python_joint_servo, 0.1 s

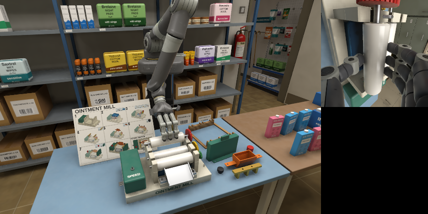R joints -35 57 -23 137 2 -70 40, 538 124 166, 64 28 -72, 65 30 70, 42, tips 0 -33 175, 30 32 178, 0 32 178, -30 32 178. Torso joints 969. Base. Camera 1247 193 664, -89 -13 -43, -13 99 -3
arm.servo_j([-0.605, 0.995, -0.405, 2.393, 0.029, -1.215, 0.701])
arm.gripper.move(0.042)
arm.move_thumb(0.000, -0.033, 0.175)
arm.move_index(0.030, 0.032, 0.178)
arm.move_middle(0.000, 0.032, 0.178)
arm.move_ring(-0.030, 0.032, 0.178)
torso.move(0.969)
base.move(0.000, 0.000, 0.000)

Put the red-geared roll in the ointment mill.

arm.servo_j([-0.601, 1.006, -0.399, 2.391, 0.041, -1.226, 0.699])
arm.gripper.move(0.027)
arm.move_thumb(0.000, -0.003, 0.164)
arm.move_index(0.030, 0.016, 0.173)
arm.move_middle(0.000, 0.017, 0.174)
arm.move_ring(-0.030, 0.016, 0.174)
